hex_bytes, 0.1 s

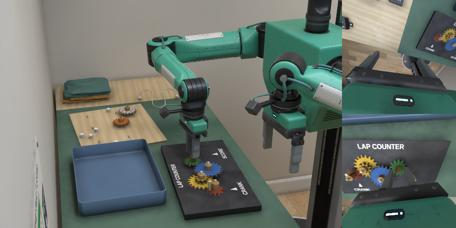R 59 760 1360, -1 100 -1, -36 0 93, 33. L 249 573 1003, 0 100 0, -33 0 95, 110. Base. Camera 1630, -1 42 91, 100 1 0

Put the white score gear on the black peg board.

81D8B17877FF7FF81BB20800800800800800800000800800800
